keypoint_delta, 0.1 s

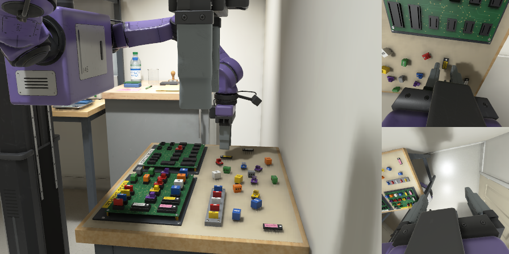R 11 50 366, 0 100 0, -14 0 -99, 94. L 101 307 1012, 0 100 0, 22 0 98, 29. Base. Camera 357, 0 24 97, 100 1 0

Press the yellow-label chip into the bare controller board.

R500500500 L503506500502500499502500499 B500500500
